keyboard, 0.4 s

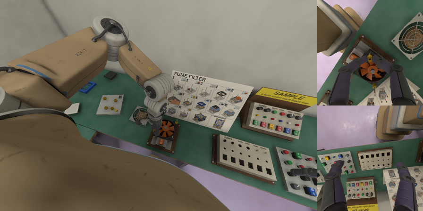R 440 336 -19, 0 100 0, -88 0 47, 126, tips 0 -74 146, 0 74 147. L -26 542 220, -7 100 -3, -37 0 93, 8, tips 0 12 145, 0 -13 146. Base. Head 28 55. Camera 648, 0 82 57, 100 0 0

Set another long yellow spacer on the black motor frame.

L> a1 f12 x8
